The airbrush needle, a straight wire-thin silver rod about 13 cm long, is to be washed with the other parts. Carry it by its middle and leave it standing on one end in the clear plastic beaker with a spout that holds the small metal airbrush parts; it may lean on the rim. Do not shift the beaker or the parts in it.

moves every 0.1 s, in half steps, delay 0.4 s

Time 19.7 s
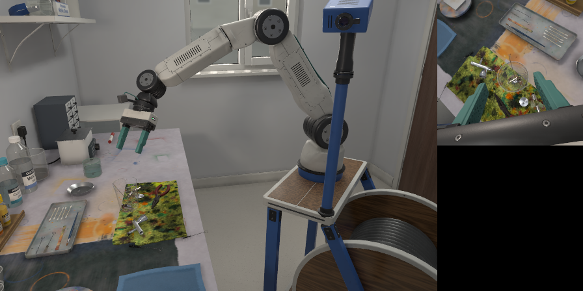C520 R425591486472580447412500547070

hold
hold
hold
hold
hold
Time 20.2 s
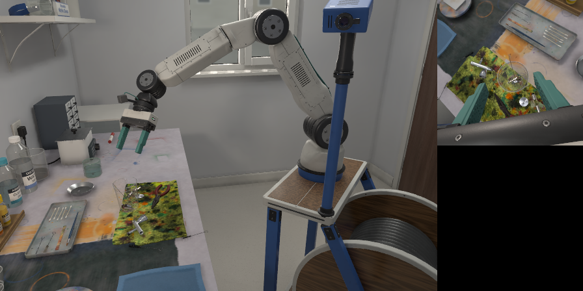C520 R425591486472580447412500547070

hold
hold
hold
hold
hold
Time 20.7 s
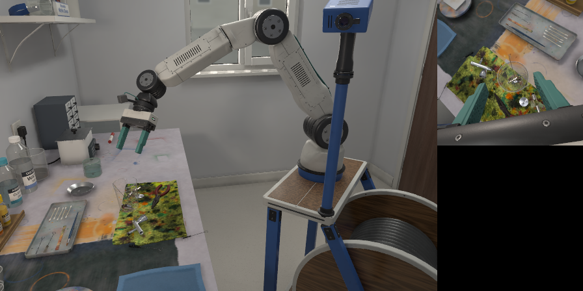C520 R425591486472580447412500547070

done
